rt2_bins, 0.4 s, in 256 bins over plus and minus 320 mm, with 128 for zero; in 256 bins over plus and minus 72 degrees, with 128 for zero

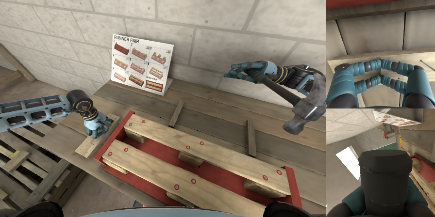R 542 -278 259, 22 98 3, -31 10 -95, 0, tips 18 24 127, 19 33 141, -19 7 139, -19 -10 139. L 421 300 -16, 0 0 -100, -88 48 0, 0, tips 19 5 107, 19 -5 107, -19 -6 108, -19 6 108. Base. Head 0 50. Camera 130 -1 515, 63 0 -77, 0 -100 0

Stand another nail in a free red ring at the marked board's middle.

0 128 128 128 128 128 128 255 128 128 128 128 128 128 128 129 128 128 128 128 128 128 130 128 128 128 255 128 128 128 128 128 128 128 128 128 128 128 128 128 128 128 128 128
